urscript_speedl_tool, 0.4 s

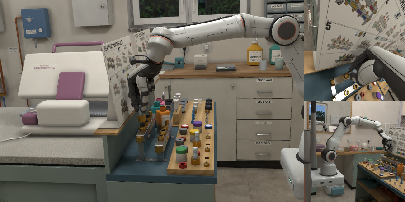R -62 368 1340, 0 100 0, -54 0 84, 5, tips 21 54 176, 33 78 177, 8 81 178, -14 61 80, -31 60 72. Base. Camera 1435, -1 25 97, 100 5 0

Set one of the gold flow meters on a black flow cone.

speedl(in_tool([-0.001, 0.000, 0.014, -0.06, -0.01, 0.00]), a=5)
rq_move(255)
set_thumb([-0.001, -0.010, 0.004])
set_index([0.002, 0.004, 0.000])
set_middle([0.001, 0.004, 0.002])
set_ring([0.000, 0.000, 0.000])
set_little([0.000, 0.000, 0.000])
set_base([0.000, 0.000, 0.000])
